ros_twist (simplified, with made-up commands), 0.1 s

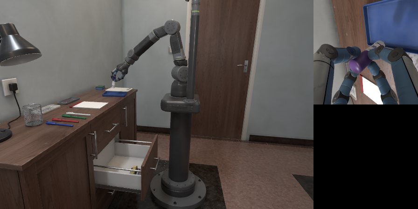R 559 -46 944, 64 0 -76, -54 71 -45, 22, tips 0 -23 145, 16 0 145, 0 16 145, -21 0 146. Camera -62 1479 1164, 17 -95 -26, -98 -18 2

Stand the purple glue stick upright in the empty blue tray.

twist: {linear: {x: 0.024, y: -0.045, z: -0.021}, angular: {x: -0.03, y: 0.07, z: 0.00}}
gripper: {position: 0.008}
thumb: {thumb_x: 0.000, thumb_y: 0.000, thumb_z: 0.000}
index: {index_x: 0.000, index_y: 0.000, index_z: 0.000}
middle: {middle_x: 0.000, middle_y: 0.000, middle_z: 0.000}
ring: {ring_x: 0.000, ring_y: 0.000, ring_z: 0.000}
